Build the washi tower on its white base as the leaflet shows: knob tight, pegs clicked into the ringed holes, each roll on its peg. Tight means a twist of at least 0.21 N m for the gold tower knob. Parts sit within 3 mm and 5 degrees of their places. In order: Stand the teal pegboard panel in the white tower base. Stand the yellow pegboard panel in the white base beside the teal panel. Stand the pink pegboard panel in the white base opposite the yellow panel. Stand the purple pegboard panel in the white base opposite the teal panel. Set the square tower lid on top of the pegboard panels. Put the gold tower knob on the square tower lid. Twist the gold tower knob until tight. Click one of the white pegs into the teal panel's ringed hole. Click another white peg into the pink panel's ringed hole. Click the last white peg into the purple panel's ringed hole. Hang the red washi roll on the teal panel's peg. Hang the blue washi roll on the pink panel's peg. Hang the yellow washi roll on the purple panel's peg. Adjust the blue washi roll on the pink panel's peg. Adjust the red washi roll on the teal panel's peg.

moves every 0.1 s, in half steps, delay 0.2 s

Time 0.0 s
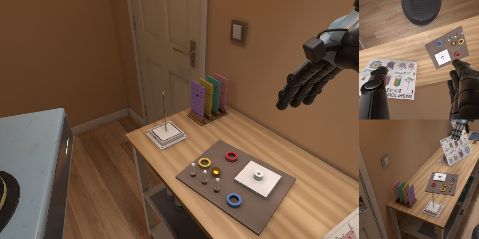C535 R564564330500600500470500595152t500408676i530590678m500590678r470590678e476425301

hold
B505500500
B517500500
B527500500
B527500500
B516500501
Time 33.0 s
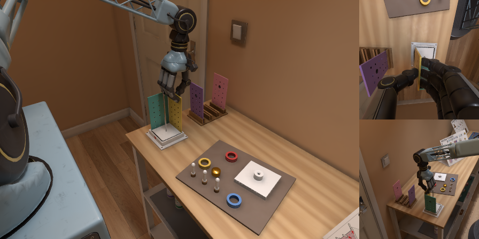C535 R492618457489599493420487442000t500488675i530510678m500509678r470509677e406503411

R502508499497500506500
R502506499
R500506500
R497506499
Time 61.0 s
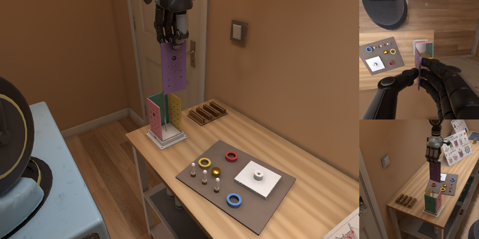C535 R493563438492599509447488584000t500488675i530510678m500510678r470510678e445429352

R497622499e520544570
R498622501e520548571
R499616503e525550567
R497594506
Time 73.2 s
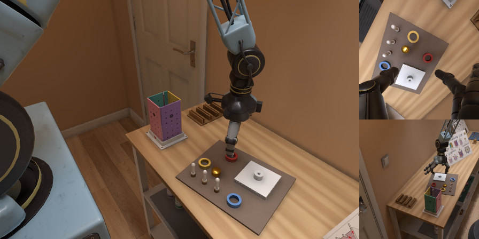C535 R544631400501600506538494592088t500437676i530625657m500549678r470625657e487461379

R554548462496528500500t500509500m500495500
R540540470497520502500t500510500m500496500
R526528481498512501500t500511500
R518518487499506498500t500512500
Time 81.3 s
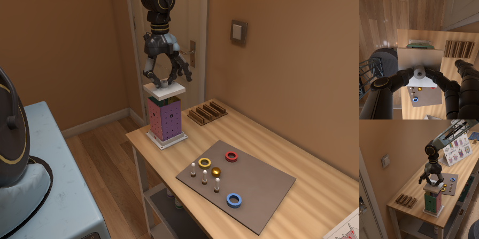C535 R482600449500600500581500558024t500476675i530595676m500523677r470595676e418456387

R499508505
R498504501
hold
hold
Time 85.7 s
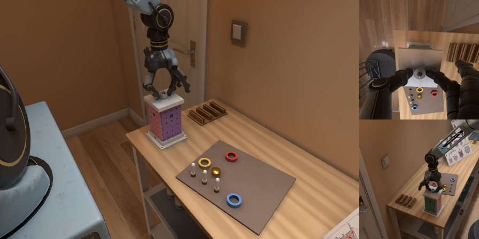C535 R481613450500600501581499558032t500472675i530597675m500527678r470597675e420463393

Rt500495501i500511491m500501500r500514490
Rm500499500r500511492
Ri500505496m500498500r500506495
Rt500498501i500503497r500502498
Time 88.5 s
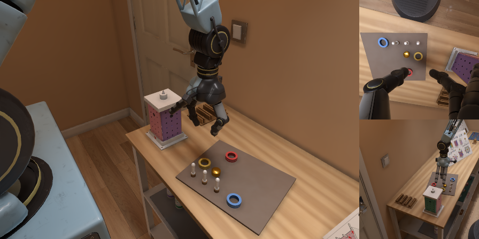C535 R519621404500600499425500566051t500462676i530625657m500536678r470625657e477448371

R525566472500440500500
R521566476502446499500
R516564479502454499500
R512556484500462500500
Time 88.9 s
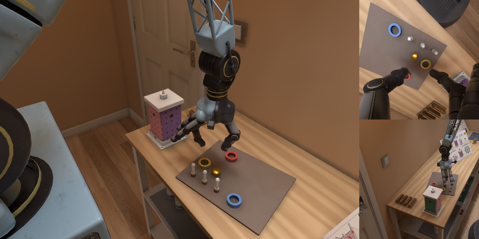C535 R525634397500600499403500525051t500462676i530625657m500536678r470625657e495456369

R507546489500472500500
R505532493502480499500
R504520495502488499500
R502508496
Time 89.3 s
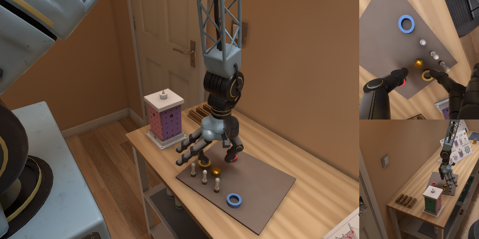C535 R528646394499600500400499496051t500462676i530625657m500536678r470625657e505465370

hold
R500500500
hold
hold
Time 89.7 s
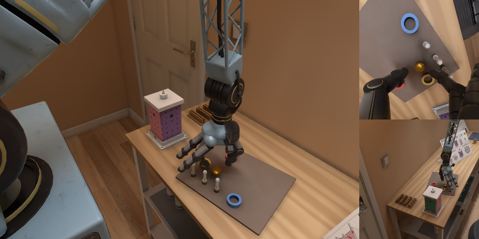C535 R528649393500600500400500490051t500462676i530625657m500536678r470625657e508467370

R497516499t500501500m500499500
R496530500499500498500m500498500
R498532501t500506499i500497502m500491498r500497503
R498524501t500501500i500499500m500499500r500499500
R499520498t500505499i500498502m500493498r500498502
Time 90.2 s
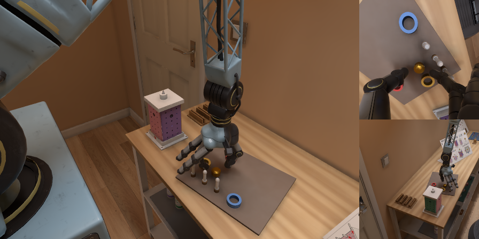C535 R528652393500600500400500491050t500462676i530625657m500535678r470625657e508470372

R501520497t500499501i500502498m500503501r500501499
R500518500r500504496
R500514500r500503497
R500508500r500503497
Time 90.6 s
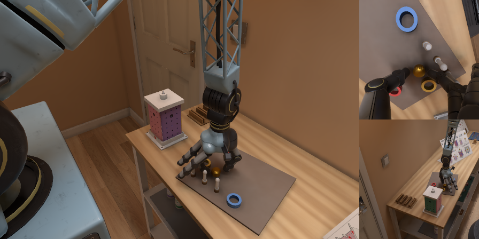C535 R528657393501600500400501490041t500466675i530624657m500530677r470621660e510474374

Ri500503497r500504496
Ri500503497
Rt500502500i500505495m500499500r500503497
Rt500506500m500495500
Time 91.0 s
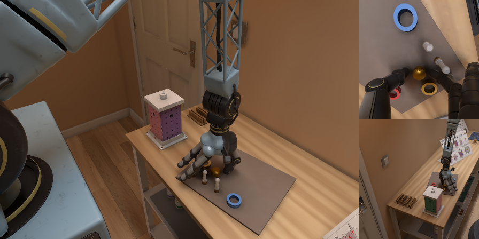C535 R528659393501600500400501490046t500464676i530618662m500533678r470622660e510476375

hold
Rt500506500m500495500
Rt500506500m500495500
Rt500506500m500495500
Rt500506500m500495500
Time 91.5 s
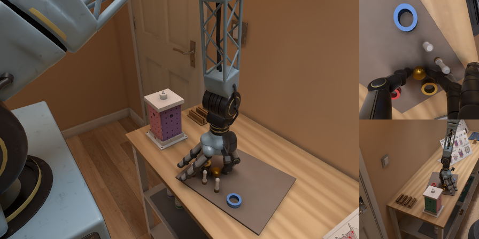C535 R528659393501600500400501490035t500470676i530619662m500528678r470621660e510476375

Rt500501500m500495500
Rt500505498i500505495m500494498r500503497
Rt500512495i500502498m500482493r500500499
Rt500520492i500499501m500471488r500496503
Rt500521492i500495504m500469487r500494505
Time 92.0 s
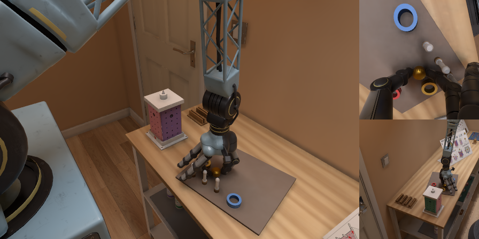C535 R528659393501600500400501490029t500473676i530619662m500525678r470621660e510476375

Rt500521492i500494504m500469487r500494504
Ri500494504r500496503
Ri500495504r500496502
Ri500492505r500494504
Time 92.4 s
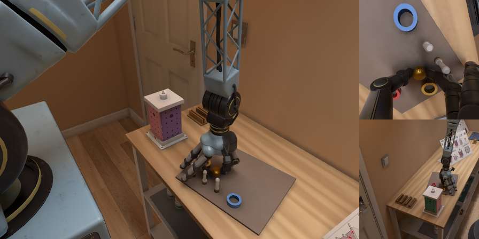C535 R528659393501600500400501490025t500475675i530612667m500524678r470612668e510476375

Rr500496503
R500496500i500496502r500494503
R500486500i500497502r500497502
R500474500i500496502r500499500
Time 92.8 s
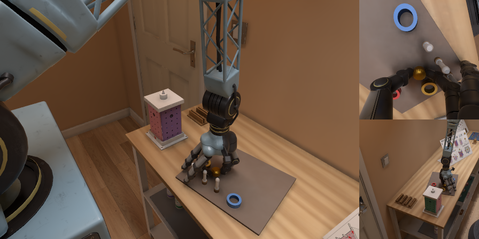C535 R528659393501600500400501490025t500475675i530604672m500524678r470607671e510476375

R497454502r500497501e477462488
R492436507i500498501r500498501e465446483
R486410520500504500500i500498501r500496502e448428477
R478392529498506501500i500498501r500496502e431416473
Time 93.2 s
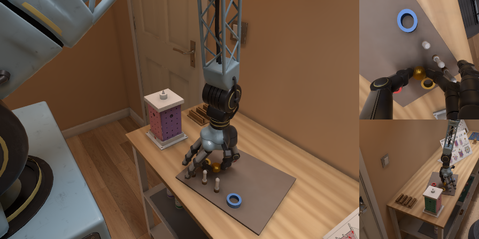C535 R527652393501600500400501490025t500475675i530600674m500524678r470602673e508471373

R470384540498506501500e419416475
R464388549498506501500e414426478
R456396560500506500500i500499500r500497501e414436483
R451404567500506500500e418448485
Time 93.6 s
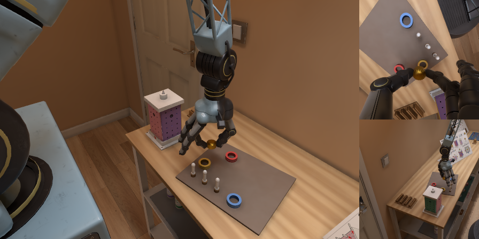C535 R522629400501600500400501494025t500475675i530599675m500524678r470599675e494455368

R446410575499506503500e422458492
R444418579499506503500i500497501m500469486r500498501
R441426585500506500500
R436436588500506500500
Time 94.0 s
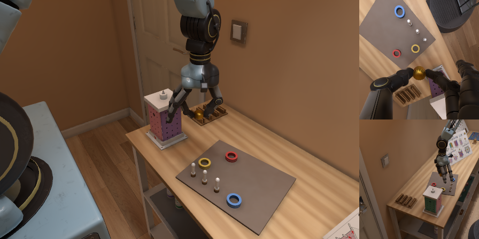C535 R512609415500600500400500499025t500475675i530598675m500524678r470596676e477443364

R431446593500506500500
R431458596498506501500
R430478598500506500500e453518539
R430496598500506500500e457528550
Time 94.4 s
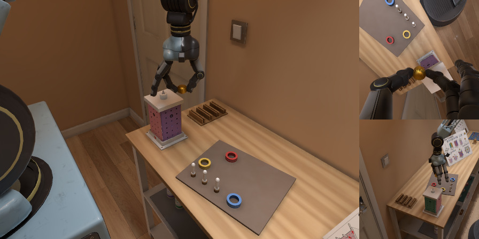C535 R498596434500600500400500504025t500475675i530595676m500524677r470595677e464439365

R438520584501504502500e470536552
R453536567501504502500
R474538538
R490528515
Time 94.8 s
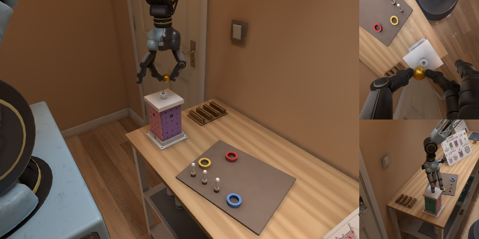C535 R484597453500600499400500508025t500475675i530595676m500524677r470594677e455444375

R498518501
R501510497
R501506497
hold
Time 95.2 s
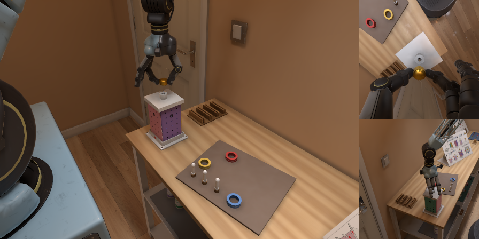C535 R481603456500600500400500508025t500475675i530595676m500524677r470594677e454450380

hold
hold
hold
R500500488
R499502475
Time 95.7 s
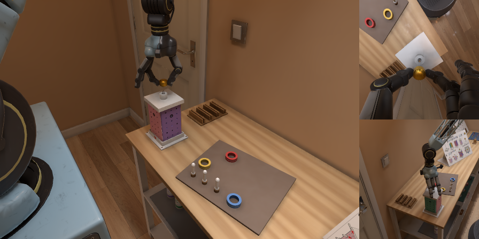C535 R481603456500600500400500508025t500475675i530595676m500524677r470594677e455450381

R498504473502500499500
R499504478
R499504487
R500506493
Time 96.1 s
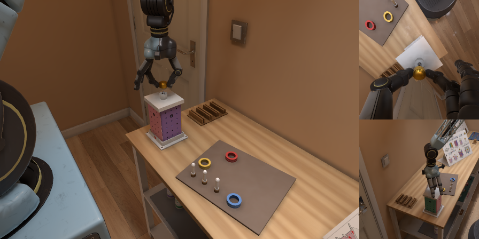C535 R481604452500600500400500508025t500475675i530595676m500524677r470594677e455448379

hold
hold
hold
hold
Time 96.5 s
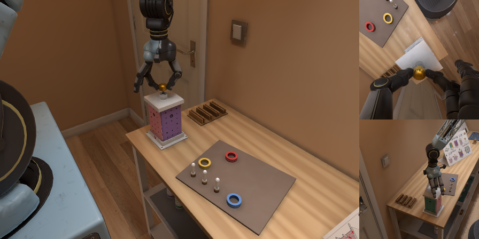C535 R481605450500600500400500508025t500475675i530595676m500524677r470594677e455448378

R501502497
hold
R500504500
R500504500
R500506500
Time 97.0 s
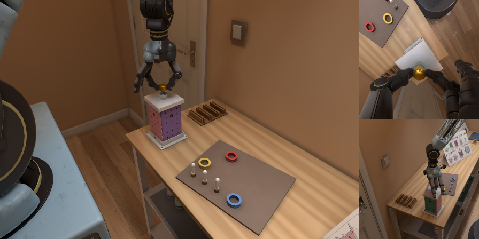C535 R481605450500600500400500508025t500475675i530595676m500524677r470594677e455448379

R500504500
R500504500
R500504500
R502506499
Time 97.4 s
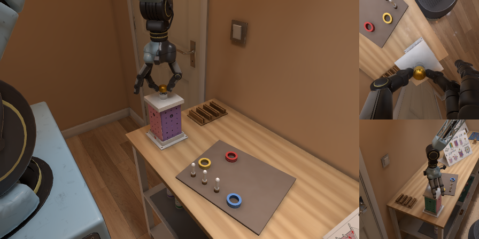C535 R481606450500600500400500508025t500475675i530595676m500524677r470594677e455449379

R502506499
R500506500
R500506500
R500508500
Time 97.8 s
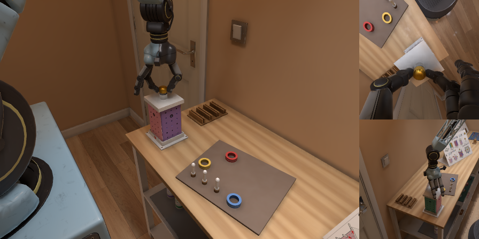C535 R481608450500600500400500508025t500475675i530595676m500524677r470594677e455449380

R500500500
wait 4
R500500500500528500500t500518493m500473489
R500500500500556500500t500514495i500499500m500479492
R500500500498576501500t500511496m500482494
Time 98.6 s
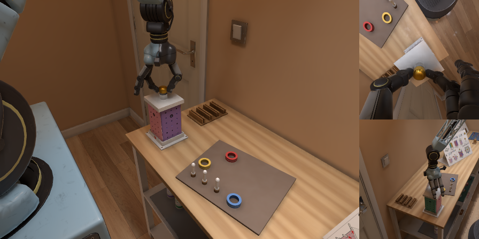C535 R481608450500600500400500508025t500475675i530595676m500524677r470594677e455449380

R500502500498588501500t500510497m500485495e456508516
R500502500500594500500t500508498m500487496
R500502500500594500500m500488496
R500502500500594500500t500508498m500489497e453512515
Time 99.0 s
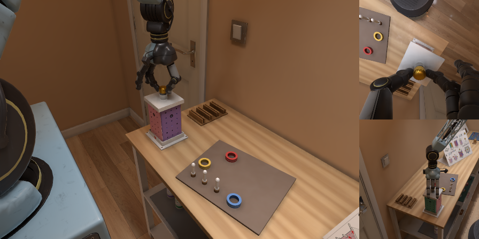C535 R481608450500600500418500557026t500475675i530594676m500524677r470594677e449450382

R500502500500592500500t500507498
R500502500500592500500m500489497
R502502499500594500500m500490497e452518516
R502502499500594500500
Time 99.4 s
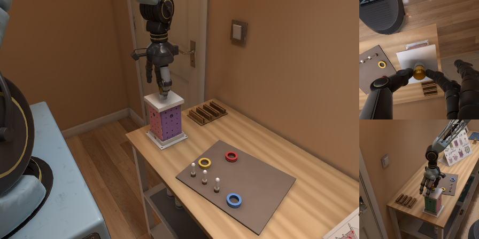C535 R481607450500600500473500596027t500474676i530594676m500524678r470594677e439452385

R500502500500594500500t500506498
R502504499498594501500m500491497e454522517
R502504499498592501500
R502502499500592500500
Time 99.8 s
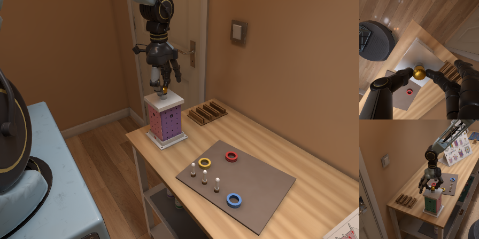C535 R481607450500600500542500591027t500475676i530594676m500525678r470594677e430455387

R501502497500594500500t500507498m500489497e451526515
R501504497500594500500t500509498m500488497
R501504497499592498500m500487496
R501502497498592501500e455532514
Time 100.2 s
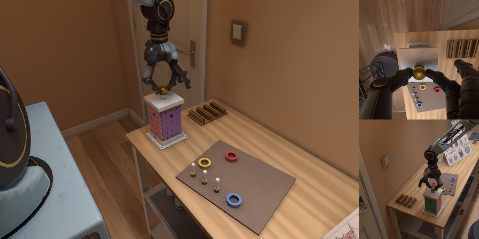C535 R481607451499600500590500543027t500474676i530594676m500524677r470594677e420460390

R501504497498594501500m500488497
R501504497500594500500t500508498m500489497
R501504497500594500500t500507498m500490498e459534512
R500504496498592501500t500506498m500491497
